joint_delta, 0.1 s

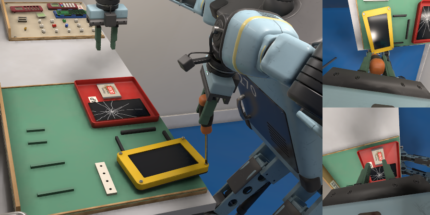R joints 117 74 -75 118 -83 104 -45, 417 -374 162, -2 -1 -100, -100 -1 2, 34. L joints 151 34 -97 138 111 -72 85, 311 82 195, 8 -13 -99, -28 -96 10, 29. Torso joints 385. Base. Camera 758 813 708, -36 -78 -52, -93 35 13

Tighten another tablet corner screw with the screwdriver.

L503505508526478505528471 B500500500
